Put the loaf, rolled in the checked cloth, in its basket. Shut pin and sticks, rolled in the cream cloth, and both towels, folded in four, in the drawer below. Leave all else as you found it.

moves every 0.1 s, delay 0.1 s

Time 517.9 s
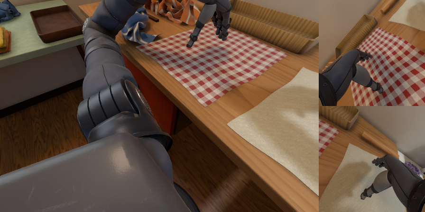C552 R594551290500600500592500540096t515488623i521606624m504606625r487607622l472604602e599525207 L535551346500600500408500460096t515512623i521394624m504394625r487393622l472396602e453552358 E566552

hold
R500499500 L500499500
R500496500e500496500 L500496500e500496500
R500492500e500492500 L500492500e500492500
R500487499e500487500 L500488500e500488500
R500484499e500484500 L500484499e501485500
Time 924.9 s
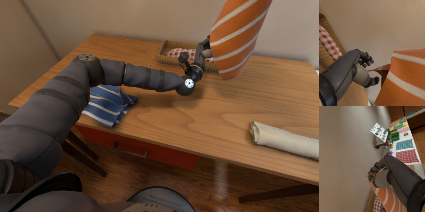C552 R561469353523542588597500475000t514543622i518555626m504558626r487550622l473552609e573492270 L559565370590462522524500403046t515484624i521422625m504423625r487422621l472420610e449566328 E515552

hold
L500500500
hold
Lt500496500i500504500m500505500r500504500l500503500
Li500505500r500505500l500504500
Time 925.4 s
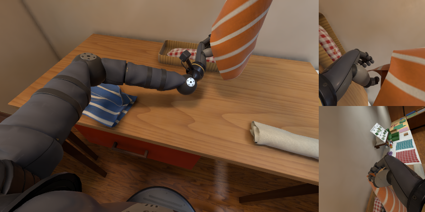C552 R561469353523542588597500475000t514543622i518555626m504558626r487550622l473552609e573492270 L560564371590462522524500403046t515483624i521422625m504423625r487422622l472420610e449565328 E515552

Lt500496500i500505500m500505500r500505500
Lt500496500i500505500m500504500r500505500l500504500
Lt500496500l500504500
Lt500499500i500501500
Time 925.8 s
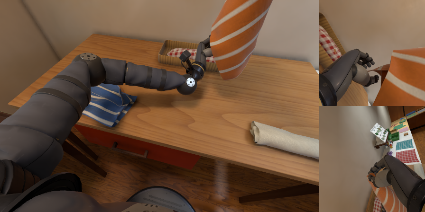C552 R561469353523542588597500475000t514543622i518555626m504558626r487550622l473552609e573492270 L560564371590462522524500403034t515478624i521429625m504429625r487429622l472425610e449565328 E515552

Lt501490498i500506499m500504499l500502500
Lt500497500i500502500m500501500
Lt500491498i500506499m500503499r500507500l500507500
Lt499499501i500503500m500504500r500505500l500505500
Lt499499501i500504500r500505500l500505500
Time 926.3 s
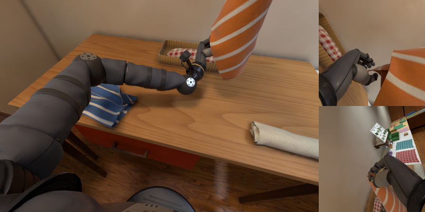C552 R561469353523542588597500475000t514543622i518555626m504558626r487550622l473552609e573492270 L560564371590462522524500403023t516472624i521434625m504432625r487431622l472430610e449565328 E515552

Lt500500501m500504500r500503500
Lt501496499i500502500m500501500r500502500
Lt502484495i500507498m500504499
Lt500498500i500501500m500500501r500504500l500505500
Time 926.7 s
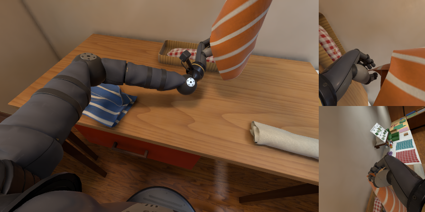C552 R561469353523542588597500475000t514543622i518555626m504558626r487550622l473552609e573492270 L560564371590462522524500403017t515469624i521438625m504437625r487437622l472434610e449565328 E515552

Lt500494498i500503499m500502499r500505500
Lt499504503i500501502m500504501r500505500l501506500
Lt499502502r500505500l501506500
Lt499502502i500503501m500504501r500505500l500506500
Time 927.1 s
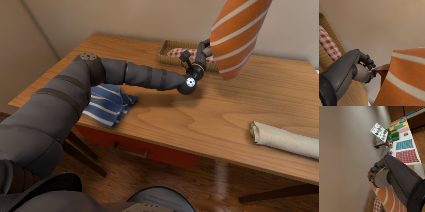C552 R561469353523542588597500475000t514543622i518555626m504558626r487550622l473552609e573492270 L560564371590462522524500403006t516462622i521442625m504440625r487442622l472440610e449565328 E515552

Lt500497501i500506500m500506500r500505500l500506500
Lt500495500i500507500m500506500r500504500
Lt500494500m500506500
Lt500493499i500507498m500506499r500505500l500504499
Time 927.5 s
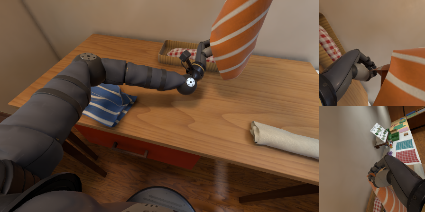C552 R561469353523542588597500475000t514543622i518555626m504558626r487550622l473552609e573492270 L560564371590462522524500403000t515462625i521446626m504446626r487448622l472447610e449565328 E515552

Lt500492499m500506499
Li499505498m500503498
Lt502482493i498511496m501505497
Lt503471487i498517493m501508495
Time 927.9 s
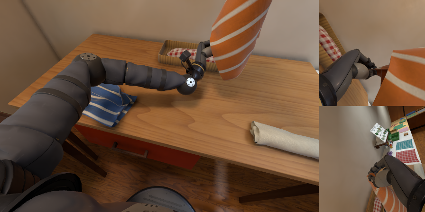C552 R561469353523542588597500475000t514543622i518555626m504558626r487550622l473552609e573492270 L560564371590462522524500403000t515462626i522448626m503450626r487452622l472451609e449565328 E515552

Lt504468484i498520491m501510495
hold
hold
Lt504469485
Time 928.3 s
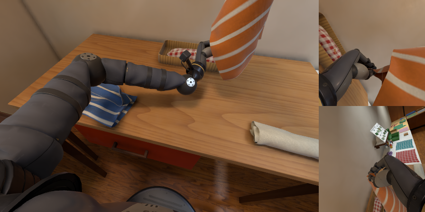C552 R561469353523542588597500475000t514543622i518555626m504558626r487550622l473552609e573492270 L560564371590462522524500403000t514460625i521448626m503451625r487453622l472451609e449565328 E515552

hold
hold
hold
hold
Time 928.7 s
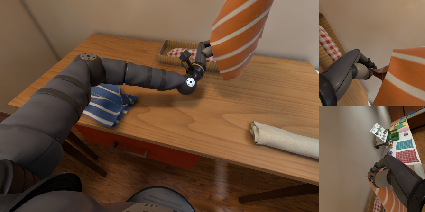C552 R561469353523542588597500475000t514543622i518555626m504558626r487550622l473552609e573492270 L560564371590462522524500403000t515459625i522448626m503451626r487453622l472451609e449565328 E515552

hold
hold
hold
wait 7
Le499506499
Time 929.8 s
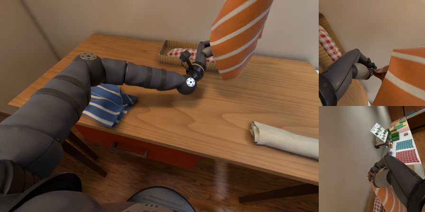C552 R561469353523542588597500475000t514543622i518555626m504558626r487550622l473552609e573492270 L560564371590462522524500403000t515459625i522448626m503451626r487453622l472451609e449565328 E515552

Le498513498
Le496517497
R501500499500499500500 L497499500501501501500e492515497
R503499498500498500500 L494496500502502502500e488508498
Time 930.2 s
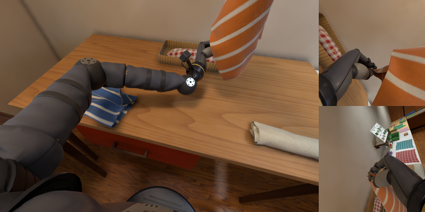C552 R561469353523542588597500475000t514543622i518555626m504558626r487550622l473552609e573492270 L560564371590462522524500403000t515459625i522448626m503451626r487453622l472451609e448570327 E515552

R507499497500495499500 L489493501503504503500
R510499495500493498500 L486490501504506505500
R512500494500492498500 L482487502505506506500
R512500494499491497500 L481487501506507507500
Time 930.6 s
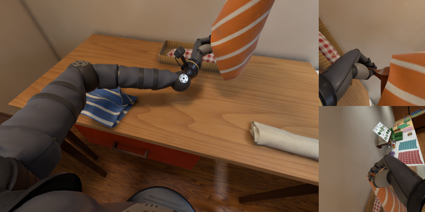C553 R563469352518542589598499481000t514543622i518555626m504558626r487550622l473552609e579493268 L556562371593466516518505402000t515459625i522448626m503450626r487453622l472451609e441570327 E515552

R512500495499491497500 L480487501507507508500
R511499495499491498500 L480487501507506508500
R511499495500491498500 L481487501506506508500
R511499495500491497500 L482487502506506509500
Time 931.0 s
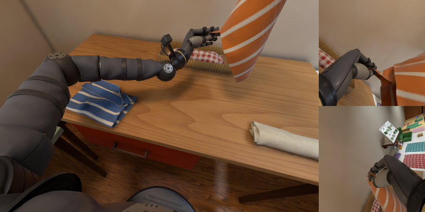C553 R568469350507542590600495494000t514543622i518555626m504558626r487550622l473552609e590495265 L548557371597475504508515401000t515459625i522448626m503450626r487453622l472451609e429563326 E515552

R512501495499491497500 L483487501507505509500e478482495
R511502495499491498500 L483487501507504509500e481481495
R510502496500491498500 L483487501507503509500
R510503497500491498500e519508489 L483487501507503509500
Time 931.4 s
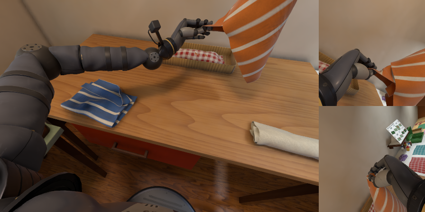C552 R572469348497543590599491508000t514543622i518555626m504558626r487550622l473552609e599498261 L541552371599488495498525403000t515459625i522448626m503450626r487453622l472451609e420556324 E515552

R510504497500492498500 L484488501507503509500
R509504496500492498500 L485488500507503510500
R509505497499491497500 L486488500507502510500
R509506497499492497500 L486488501507502510500
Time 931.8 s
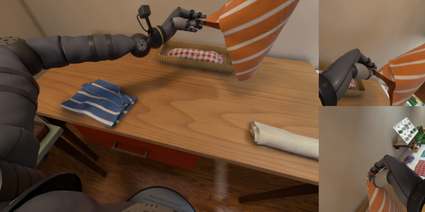C552 R576471346487543589597488520000t514543622i518555626m504558626r487550622l473552609e607502257 L534547371600503491490534406000t515459625i522448626m503450626r487453622l472451609e413550321 E515552

R508507498500492498500 L486489500507502510500
R508507499500492498500 L486489501507501510500
R508507499500492498500 L487489500506500510500
R508509498499492498500 L488489500506500510500
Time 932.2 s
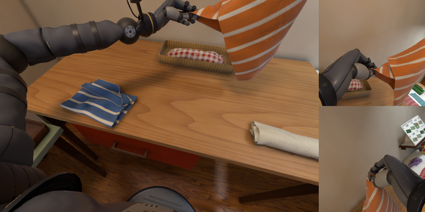C553 R579473345478544587594484532000t513543622i519555626m504558626r487550622l473552609e613507254 L528543372598518490483541410000t515459625i522448626m503450626r487453622l472451609e407547318 E515552

R508510498499492498500 L488490500506501510500
R508510499500492498500 L488491500506501510500
R507510500500492498500 L488491500506500511500
R507511500500492498500 L489489500506499511500
